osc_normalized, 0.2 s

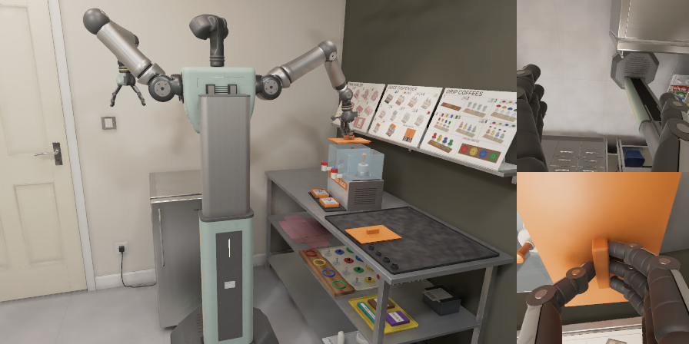R 272 -794 373, -1 -16 -99, 99 -11 1, 10, tips 0 -15 144, 23 13 146, 0 12 146, -23 12 146. L 391 397 565, 0 0 -100, 0 -100 0, 126, tips 0 76 145, 23 -74 147, 0 -74 147, -23 -74 147. Base. Camera -1556 264 728, 93 -26 -27, -27 -96 1

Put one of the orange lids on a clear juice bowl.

[0.012, -0.037, -0.005, 0.000, 0.000, 0.000, 1.00, 0.000, 0.000, 0.000, 0.000, 0.000, 0.000, 0.000, 0.000, 0.000, 0.000, 0.000, 0.000, 0.000, 0.000, 0.000, 0.000, 0.000, 0.000, -1.00, 0.000, 0.000, 0.000, 0.000, 0.000, 0.000, 0.000, 0.000, 0.000, 0.000, 0.000, 0.000, 0.000, 0.000, 0.000]
